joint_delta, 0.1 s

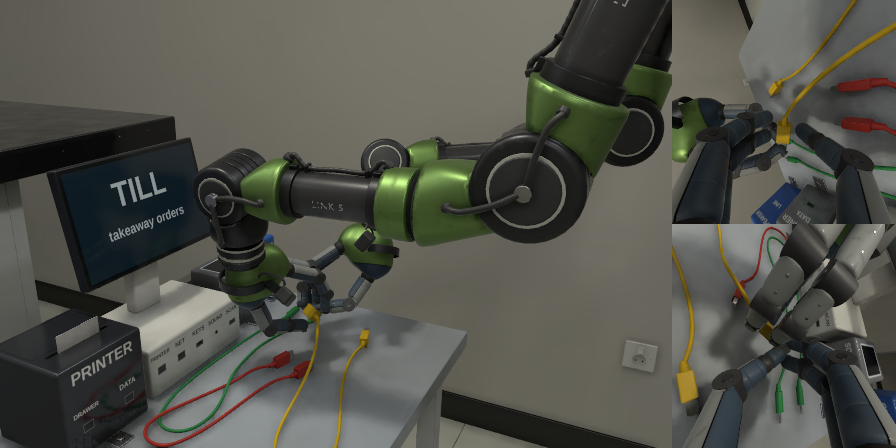R joints -25 6 80 28 -82 -4, 515 88 58, 49 61 -62, 77 2 63, 0, tips 0 -6 145, 12 10 147, -12 3 145. L joints 2 12 77 9 -87 -123, 498 125 65, -30 -66 -69, 42 55 -72, 25, tips 0 21 145, 12 -21 147, -12 -21 147. Torso joints 813. Base. Camera 98 821 461, 43 -84 -31, -89 -46 0

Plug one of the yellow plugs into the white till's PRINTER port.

Rt500507497i500487495m500497499 L496498497500506505501t500500500i500500499m500500499 B500500500
